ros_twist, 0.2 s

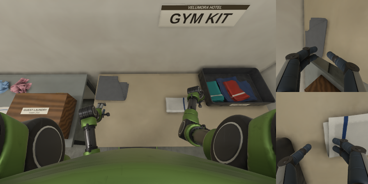R 457 -489 70, 0 -9 -100, 0 100 -9, 56, tips 0 -37 146, 12 35 147, -12 36 147. L 371 258 186, 67 -7 -74, -74 0 -67, 25, tips 0 21 145, 12 -20 147, -12 -20 146. Base. Head 0 64. Camera 94 -1 1028, 44 0 -90, 0 -100 0

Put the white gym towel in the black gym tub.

right_twist: {linear: {x: 0.004, y: 0.062, z: -0.002}, angular: {x: 0.09, y: 0.00, z: 0.00}}
right_gripper: {position: 0.056}
right_thumb: {thumb_x: 0.000, thumb_y: 0.000, thumb_z: 0.000}
right_index: {index_x: 0.000, index_y: 0.000, index_z: 0.000}
right_middle: {middle_x: 0.000, middle_y: 0.000, middle_z: 0.000}
left_twist: {linear: {x: 0.000, y: 0.000, z: 0.000}, angular: {x: 0.00, y: 0.00, z: 0.00}}
left_gripper: {position: 0.024}
left_thumb: {thumb_x: 0.000, thumb_y: 0.000, thumb_z: 0.000}
left_index: {index_x: 0.000, index_y: 0.000, index_z: 0.000}
left_middle: {middle_x: 0.000, middle_y: 0.000, middle_z: 0.000}
cmd_vel: {linear: {x: 0.000, y: 0.000}, angular: {z: 0.00}}
head: {pan: 0.00, tilt: 0.00}
